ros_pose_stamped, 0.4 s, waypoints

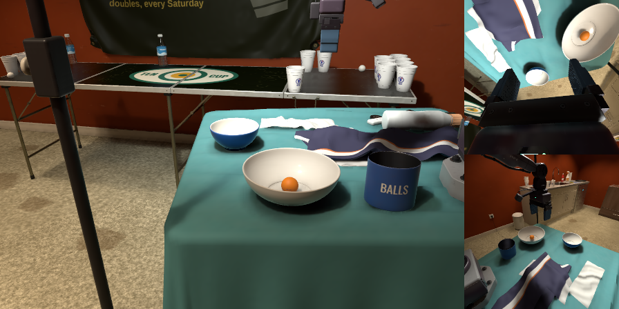R 409 -62 321, 0 0 -100, -3 100 0, 88. Camera 398 876 458, 24 -87 -42, -97 -26 -3
pose: {position: {x: 0.4093, y: -0.0623, z: 0.3208}, orientation: {x: -0.014, y: 1.000, z: 0.000, w: 0.000}}
gripper: {position: 0.0881}

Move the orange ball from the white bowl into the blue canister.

pose: {position: {x: 0.4353, y: 0.0186, z: 0.2450}, orientation: {x: -0.128, y: 0.992, z: 0.000, w: -0.001}}
gripper: {position: 0.0771}
